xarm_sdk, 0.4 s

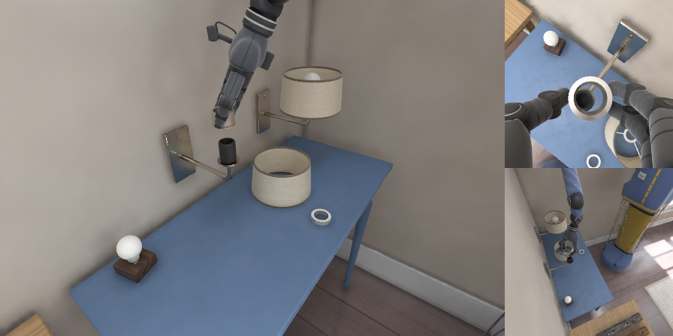R 945 -85 1105, 42 8 -90, 17 -99 0, 46, tips 0 -35 176, 15 33 178, -15 34 178. Base. Camera 733 448 1323, 23 -81 -54, -97 -25 -3
arm.set_servo_cartesian([945.0, -85.3, 1104.9, -179.9, -25.5, 9.8])
arm.set_gripper_position(254)
arm.move_thumb(0.0, -34.5, 176.3)
arm.move_index(15.2, 33.4, 178.0)
arm.move_middle(-15.2, 33.7, 177.7)
base.move(0.0, 0.0, 0.0)

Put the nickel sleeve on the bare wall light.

arm.set_servo_cartesian([937.1, -69.1, 1089.8, -179.6, -25.1, 10.6])
arm.set_gripper_position(174)
arm.move_thumb(0.0, -23.4, 173.4)
arm.move_index(15.2, 23.7, 176.1)
arm.move_middle(-15.2, 24.1, 175.8)
